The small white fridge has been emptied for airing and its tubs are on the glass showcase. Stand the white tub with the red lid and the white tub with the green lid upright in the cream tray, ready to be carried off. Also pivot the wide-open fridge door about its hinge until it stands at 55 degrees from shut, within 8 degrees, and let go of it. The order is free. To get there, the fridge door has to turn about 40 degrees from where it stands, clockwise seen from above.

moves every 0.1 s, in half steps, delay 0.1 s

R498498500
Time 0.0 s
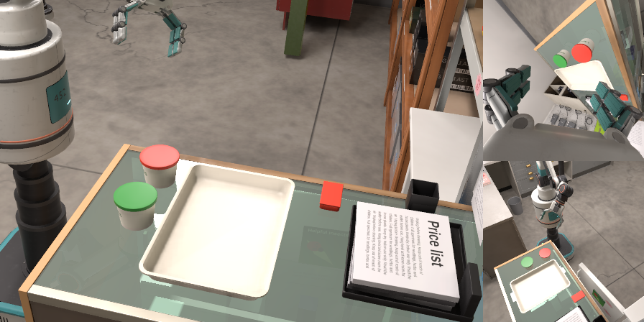C535 R456639550497573432586536535120e370523621

R498500498502504498500
R497504496501512494500
R498508492502520487500
R498512490505528485500
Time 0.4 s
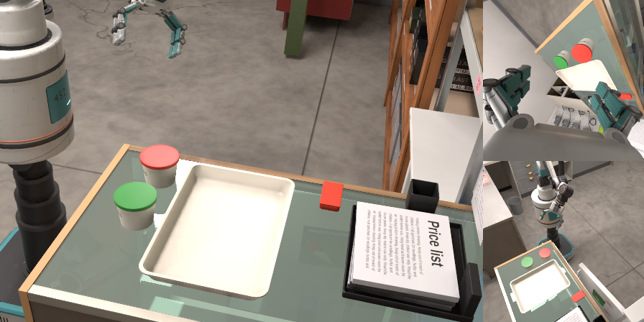C535 R456640549495574433591532528120e372523620

R498514490505532483500
R498512490505532483500
R498512490505532483500
R498514490505532483500
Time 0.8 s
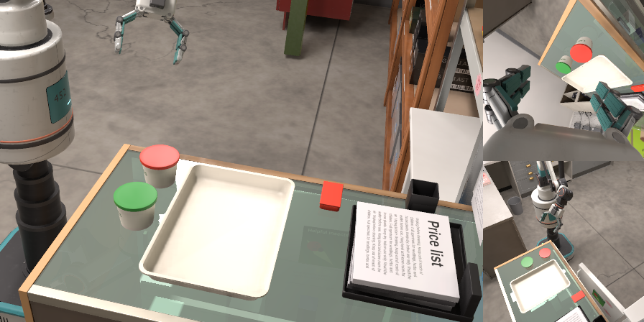C535 R456644547489578438598518505120e377524618

R500514490504532481500
R498514490504534481500
R498514490505534483500
R500514490507532482500
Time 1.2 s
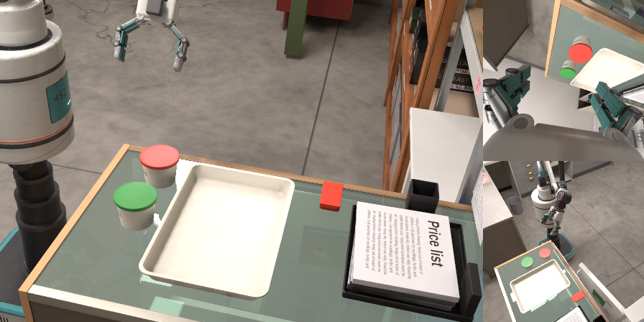C535 R456647545485582444598504479120e382525615

R500514490505530483500
R498512490505532483500
R498512490505532483500
R498514490504532481500
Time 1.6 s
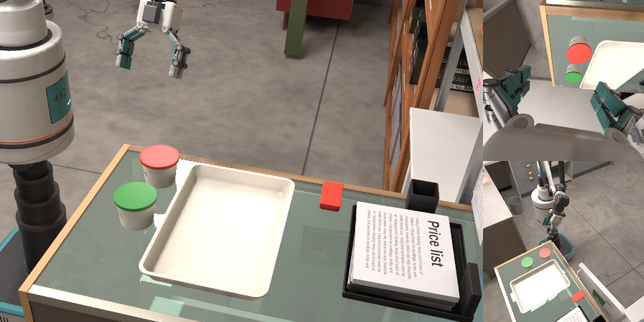C535 R456651542483586452589493455120e384527612

R498514490504532481500
R500514490505532483500
R500514490505532483500
R500514492505532483500
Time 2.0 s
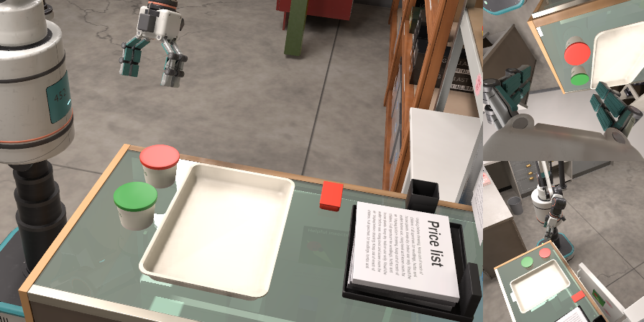C535 R457655540484590459573483434120e387528609

R498512492504532481500
R498512490504532481500
R500514490507532482500
R500514490505532483500
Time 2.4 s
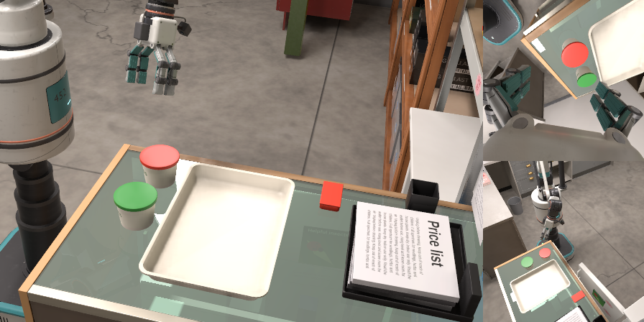C535 R457658538487593466551477417120e388529606

R500514492505532483500
R500512492504532481500
R500512490504532481500
R500512490505530483500
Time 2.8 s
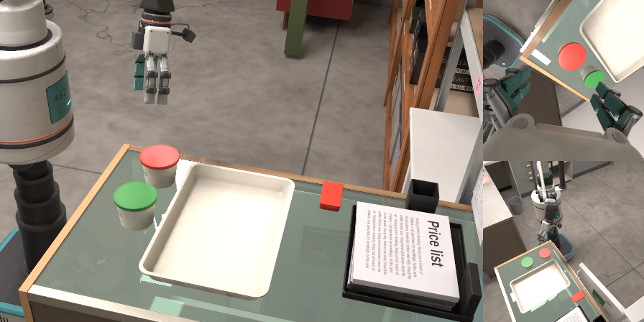C535 R458662536492596471528475407120e388529604

R500514492505532483500
R500514492504532481500
R500512490504532481500
R498512492505532483500
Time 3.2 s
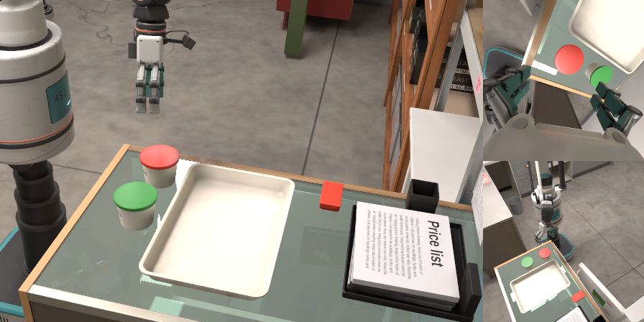C535 R458666533500597477496477403120e389530601

R500512492505532483500
R500514490505532483500
R500514490504532481500
R500512492504532481500
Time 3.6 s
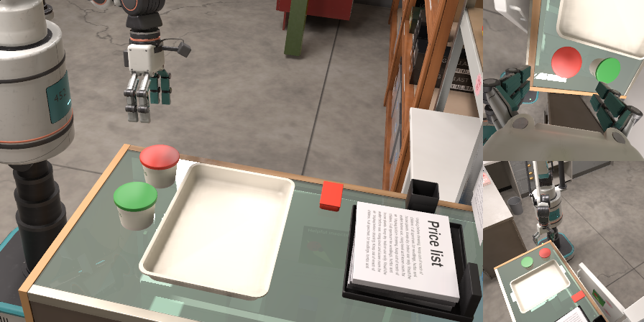C535 R459669531507598479472482406120e389531598

R498512492505532483500
R500512492505532483500
R502512489505532483500
R502512489503532483500
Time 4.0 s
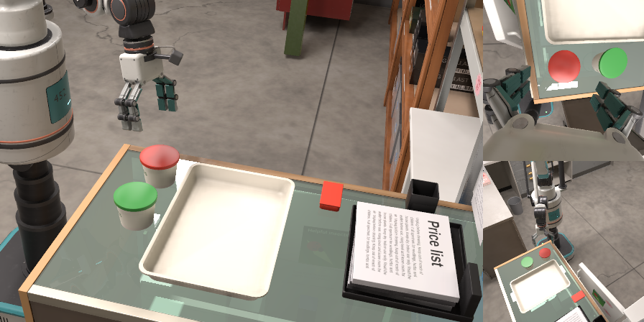C535 R459673528516597480444492417120e390532595

R500510492503526485500
R499508496504520487500
R498504498500514492500
hold
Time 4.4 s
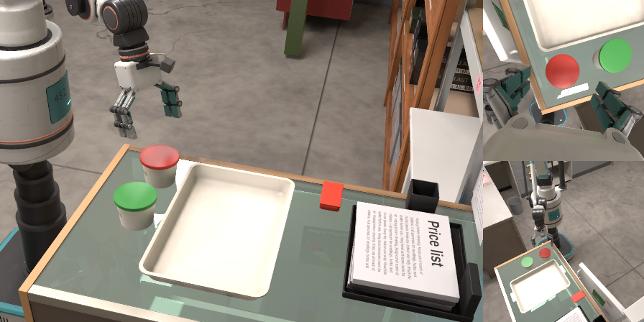C535 R459675526522595479431500428120e390533593

R498496502500500500500
hold
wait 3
R496496503
hold
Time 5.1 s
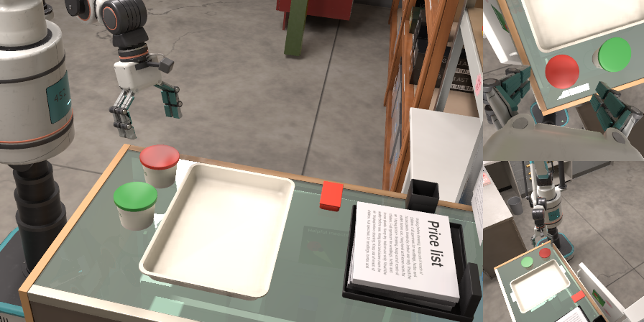C535 R459675526522595479431500428120e390533593

hold
R498500502
R502514500
R507532496
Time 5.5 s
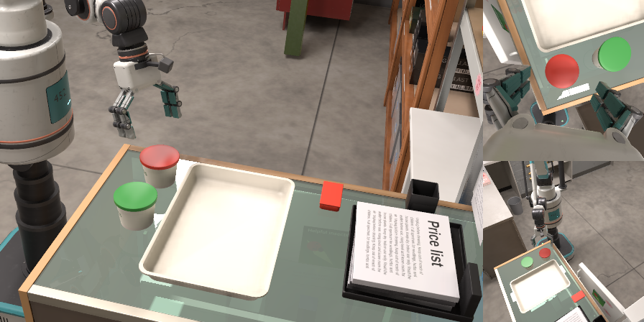C535 R459676526522595479431500428120e391534592

R513554491
R514568489
R512562489
R509548494
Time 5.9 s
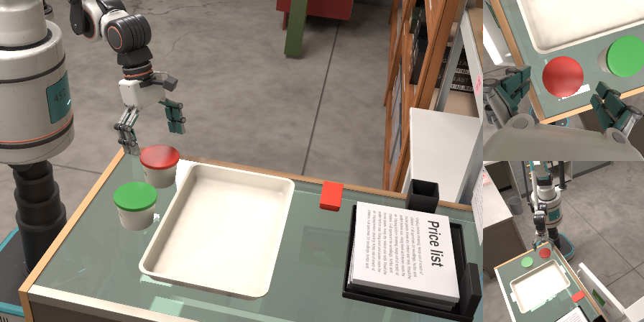C535 R463689524522595478431500428120e401543583

R505534497
R504524497
R502512500
hold
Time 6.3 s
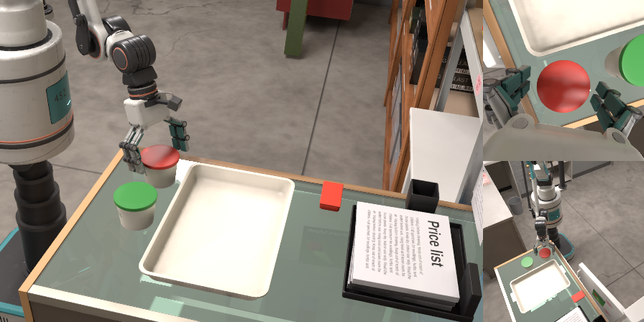C535 R464696523522595479431500428120e405547579

hold
R498496502500500498500
hold
hold
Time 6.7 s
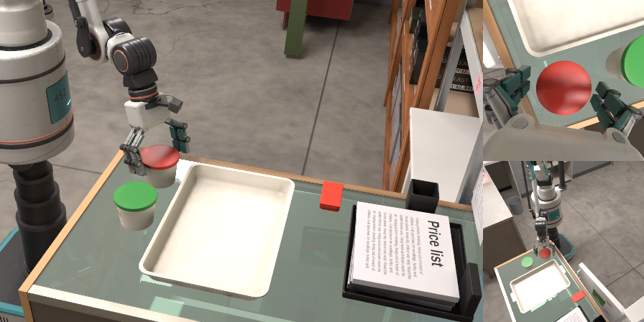C535 R464697523523595479431500428120e405547579

R498496502500500500467
hold
hold
hold
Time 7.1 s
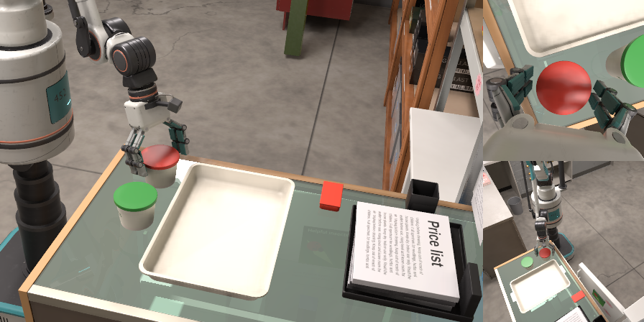C535 R464697523523595479431500428092e405547579

hold
hold
R498482500
R498462500
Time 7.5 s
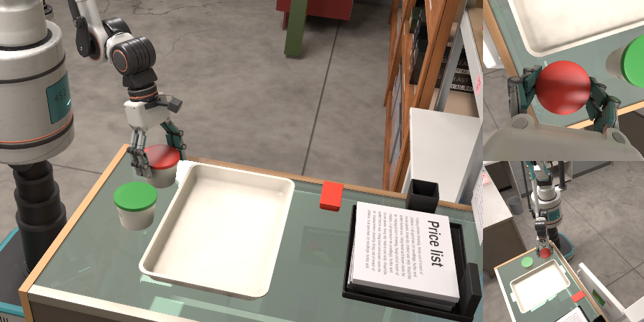C535 R464696523523595479431500428089e404546579

R502444500
R506434499
R511444494
R515462491
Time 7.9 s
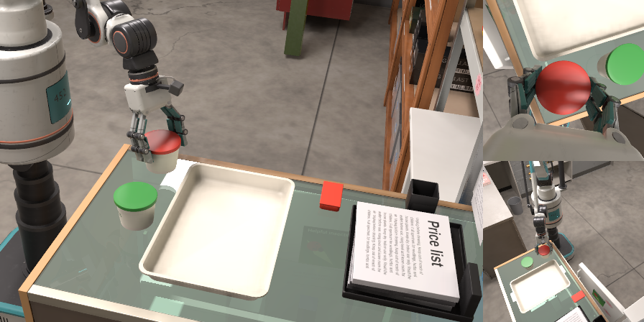C535 R466683522522595479431500428089e398540586

R511482494
hold
hold
hold
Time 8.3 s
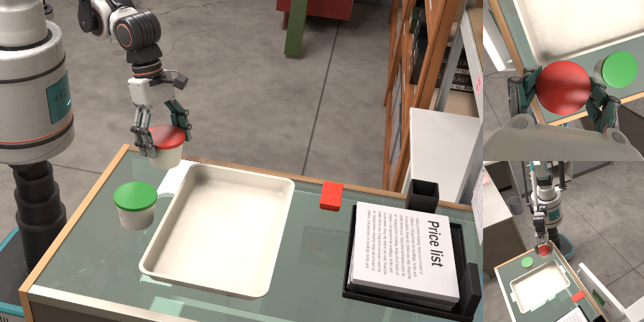C535 R467681521523595479431500428089e398539586

R498496502
hold
R509496494
R525496483
R547498470500498500500
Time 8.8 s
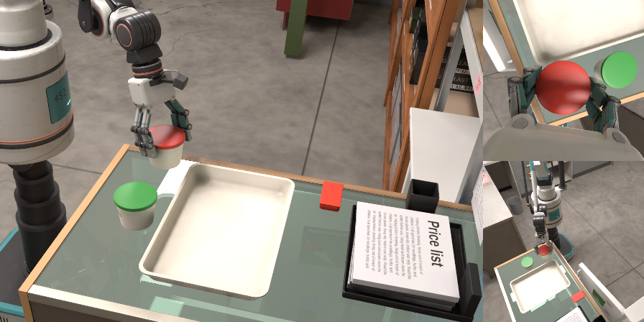C535 R469681519523595479431500428089e399540585

R567498456
R577496448500496500500
R581496445
R578508450498498498500
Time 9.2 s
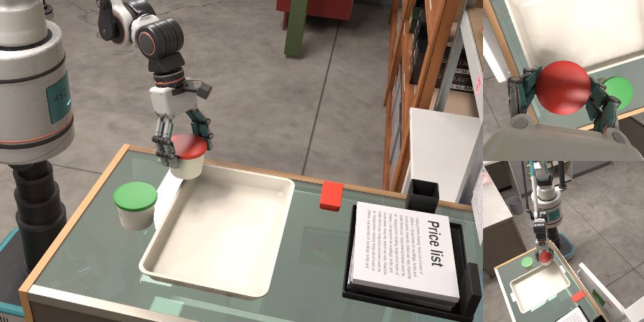C535 R485681509522595480433500426089e407548580

R569530456498498498500
R547546468
R522552486500498498500
R504542499
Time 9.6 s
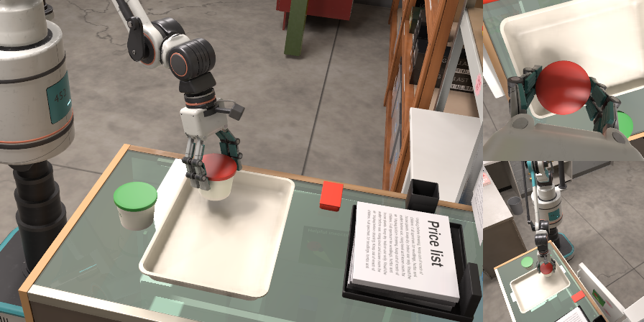C535 R497688500523595480433500426089e414557574

R496528503
R496514503
hold
hold
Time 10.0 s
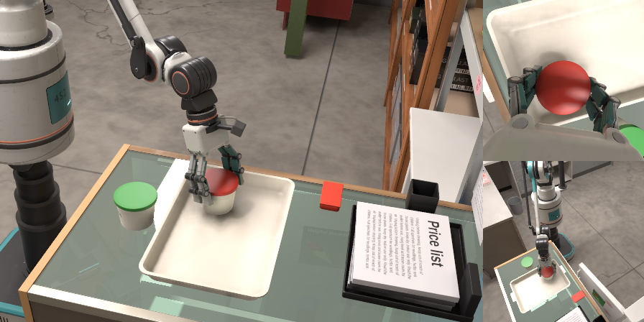C535 R498696500524595480434500425089e417562571

R498498502500500500521
hold
hold
hold
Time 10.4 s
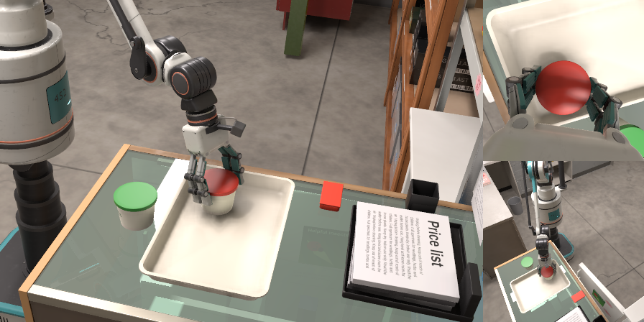C535 R498696500524595480434500425099e417562571

hold
hold
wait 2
R495478507500500500510
R490456510
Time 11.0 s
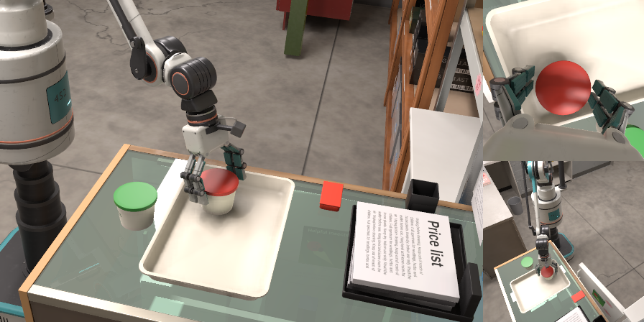C535 R498696500524595480434500425110e416561572

R481434516498502500500
R473420518498504500500
R455424511500506498500
R435440501500510498500
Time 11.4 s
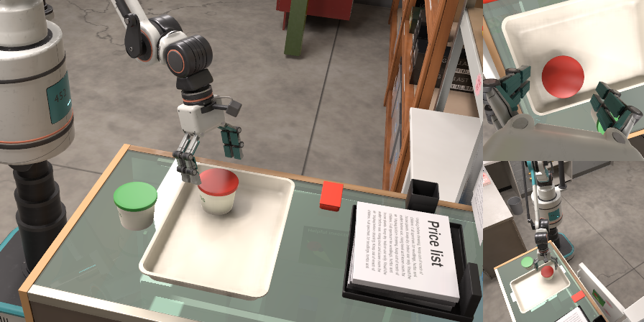C535 R493681503523595479432500426120e408550578

R420466487498512498500
R412490479498514498500
R409504473498514500500
R409508473498514500500
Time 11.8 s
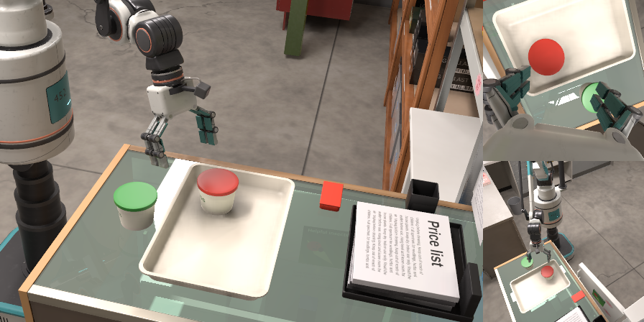C535 R475676499522594476425500433120e399543579

R411508473498514500500
R416506476498512500500
R431506481498508500500
R453504487
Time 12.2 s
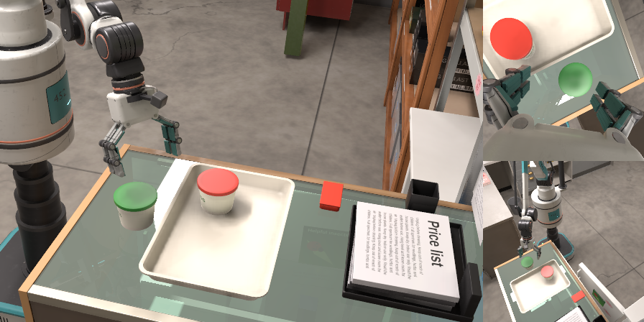C535 R456678493520594472420500441120e392542577

R476500494500502500500
R492496502
hold
hold
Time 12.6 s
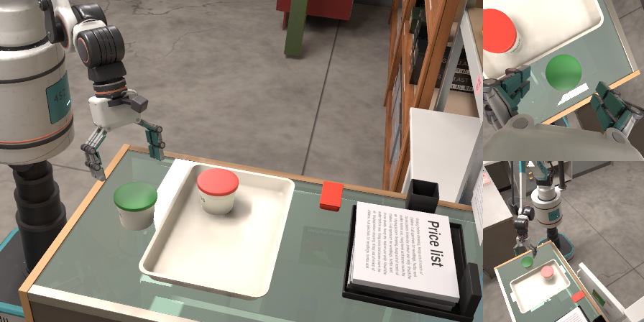C535 R452679491520594472419500442120e391541576

R502512498
R505530493500500502500
R509546486
R511556484
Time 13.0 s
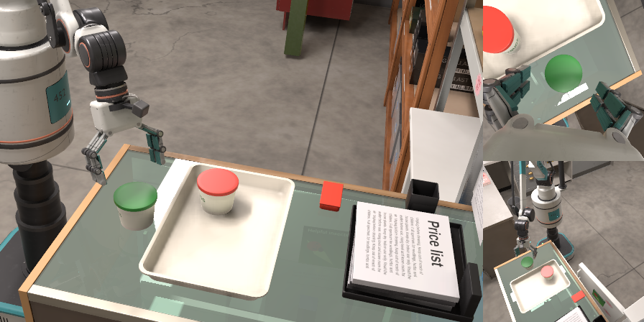C535 R453684490519594472419499442120e394546572

R509552486
R508540488
R505530493
R503522495
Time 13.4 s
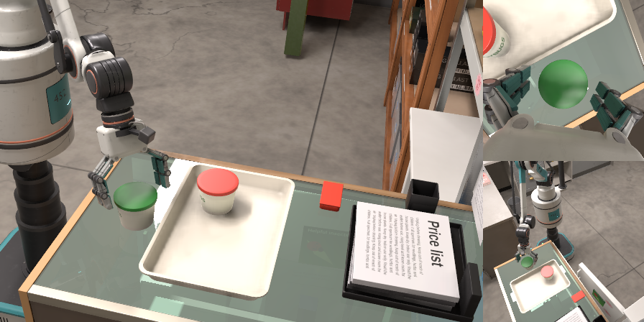C535 R455694487519594472419499442120e398552566

hold
hold
R498496502
hold
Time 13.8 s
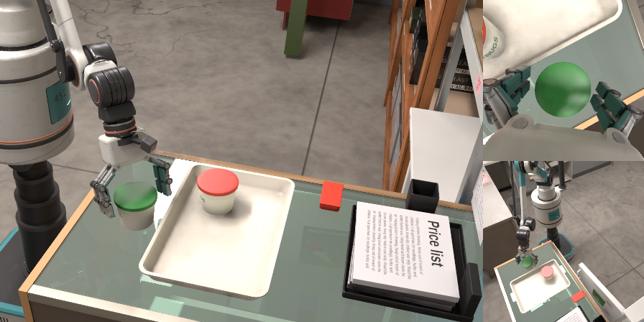C535 R456697486519594472419499442120e400555564

R498498502500500500467
hold
R498496502
hold
hold
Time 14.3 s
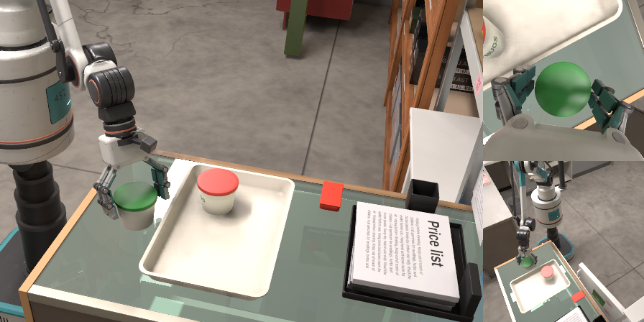C535 R456697486519594472419499442097e400555564

hold
hold
hold
R498480502
R500462502
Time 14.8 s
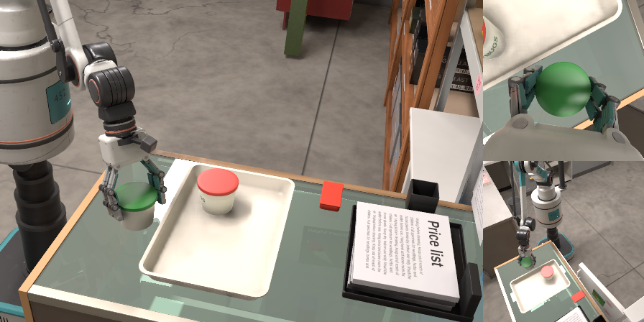C535 R456696486519594472419499442088e399554565

R502444502
R506434499
R511444496
R515462493
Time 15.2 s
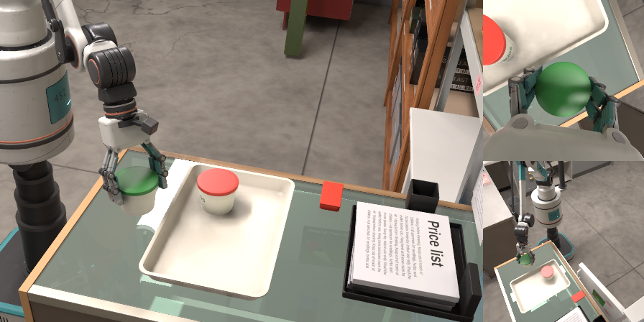C535 R457684485519594473419499442088e396548570

R511482494
R504492499
hold
hold
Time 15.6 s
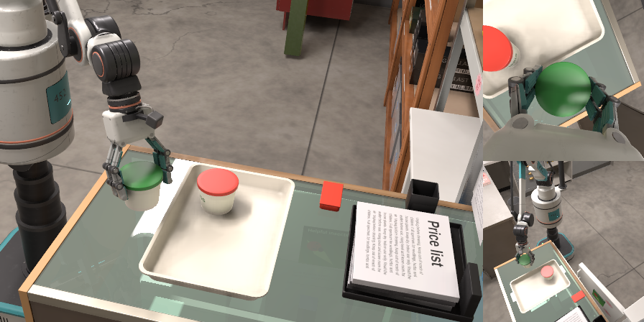C535 R459682484519594473419499442088e396547571

hold
hold
R517496493
R537496480500498500500
R561498469500494500500
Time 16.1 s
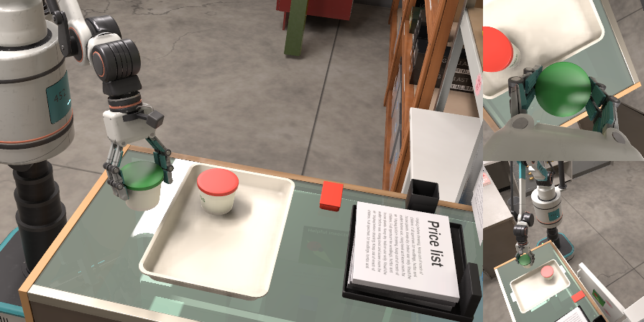C535 R462682482519594473419499442088e398549570

R578498460500492500500
R585496457500492500500
R583500457498492498500
R574520463498492498500
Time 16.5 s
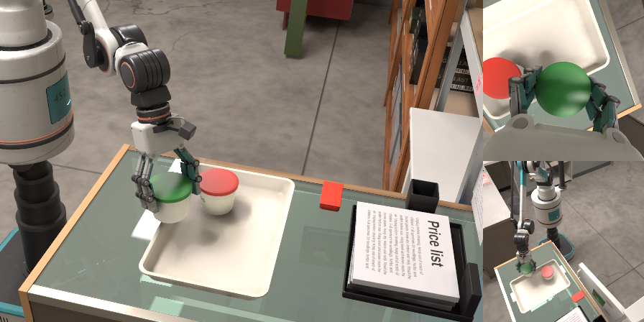C535 R479682473520595474422499437088e406559564

R559542470500494498500
R533550483
R511546496
R498532502
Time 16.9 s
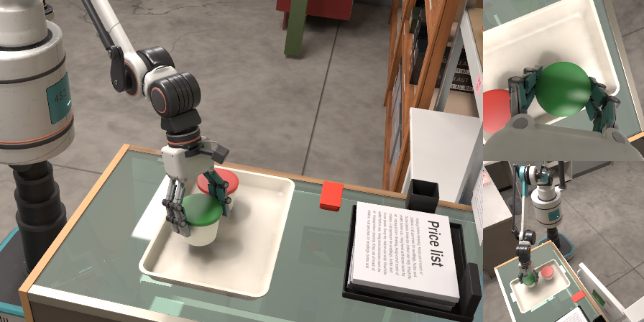C535 R491692467521594475425500434088e412571559

R497520505
R498508502
hold
hold
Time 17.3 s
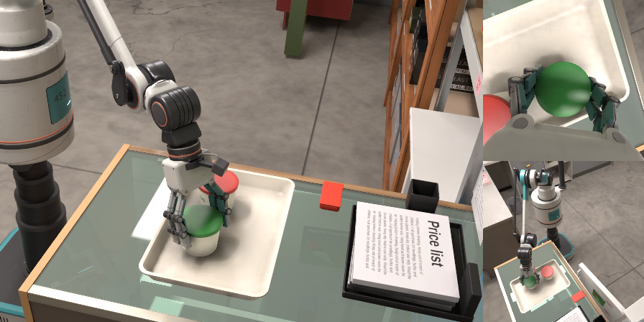C535 R490696467522594475425500434088e413573558

R498498502500498500522
hold
hold
hold
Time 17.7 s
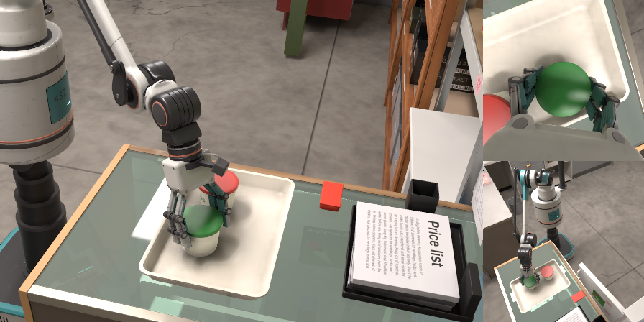C535 R490697467521594475425499434092e413573558

R498496502
hold
hold
hold
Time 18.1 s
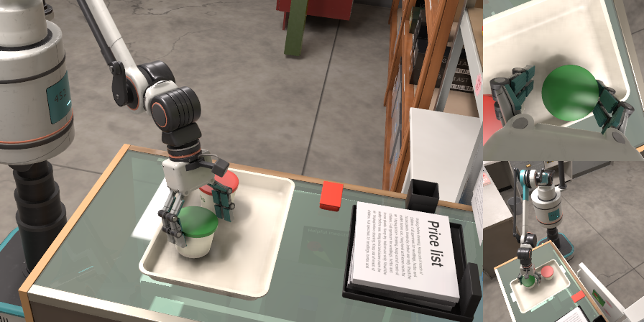C535 R490697467522594475425500434110e413573558

hold
R496500501
R494504499
R493504495
R491504494
R489502494
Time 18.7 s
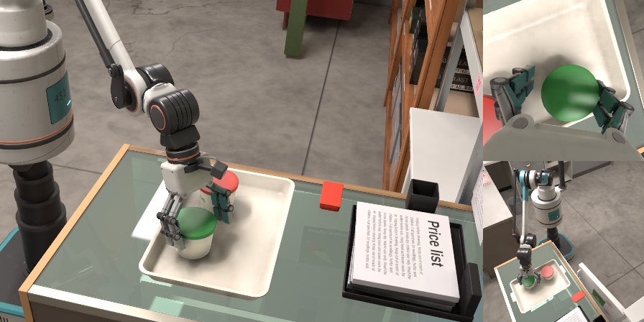C535 R489698466522594475425500434110e413574557

R487498494
R491496496
hold
hold
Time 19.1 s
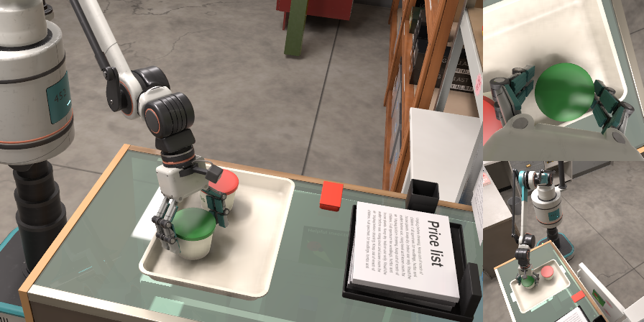C535 R488699465522594475425500434110e412574556

hold
R491476508
R484450513
R480424520
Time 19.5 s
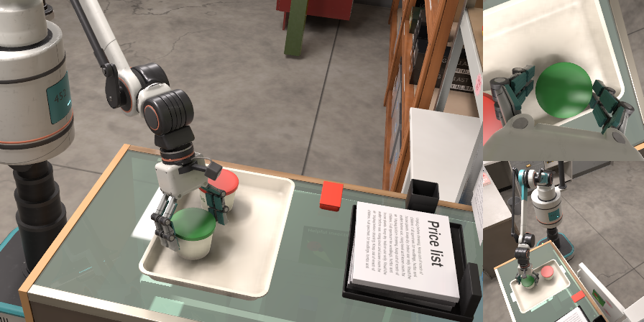C535 R486694466522594475425500434110e410570558

R477410529500496500500
R485414548500490500500
R499428567500486500500
R517456584500486500500
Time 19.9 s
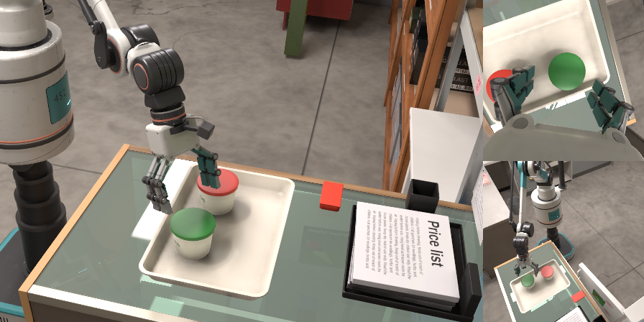C535 R483676476523594476430500429110e404555568

R527480597500486500500
R534494601500484500500
R534496601500484500500
R534496601500484500500
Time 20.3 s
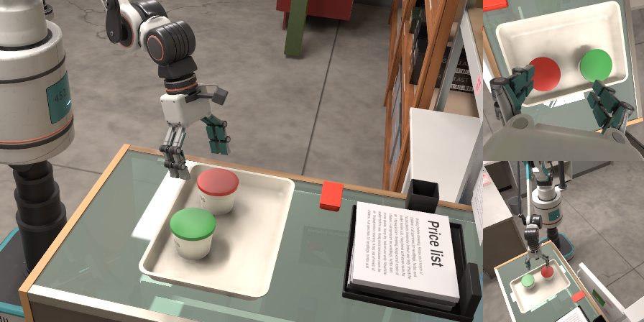C535 R491674497526594479438499421110e405548578

R534496601502482500500
R534498599502482500500
R534498599500482500500
R534498601500482500500
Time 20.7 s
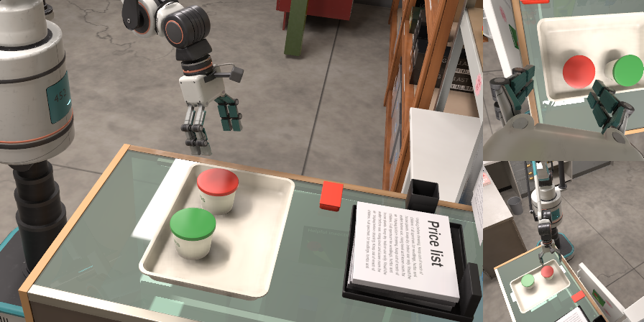C535 R498674517528594482448499415110e407545584

R534496599502482500500
R534498599502482500500
R532500600502482500500
R534510597502484500500
